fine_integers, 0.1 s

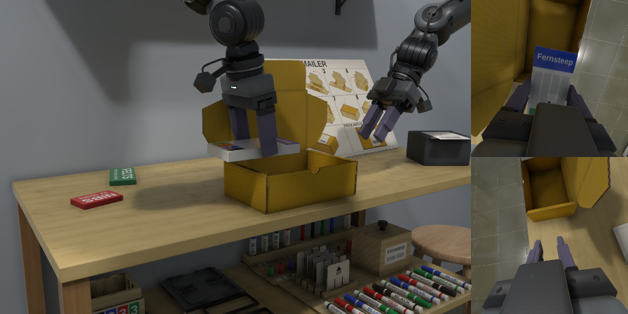R 310 -215 109, -1 62 -79, 100 0 0, 31. L 305 92 114, 3 -21 -98, -100 0 -4, 71. Base. Camera -326 535 254, 83 -52 -21, -54 -84 0
31036,-21451,10879,-18349,-18365,-6295,3082,30515,9220,11446,21174,-21325,2637,7089,0,0,0

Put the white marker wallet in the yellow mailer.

31036,-21466,10895,-18346,-18363,-6299,3082,31094,3426,11551,21297,-21303,2748,6898,3,-7,-2
